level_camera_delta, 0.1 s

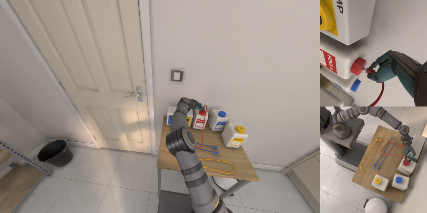R 315 500 606, 87 48 -12, 12 4 99, 2, tips 10 28 104, 16 49 105, 6 37 53. Base. Camera 699, 0 62 78, 100 0 0

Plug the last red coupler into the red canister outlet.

R501502499500500500498t508521491i502477488m500500500 B500500500
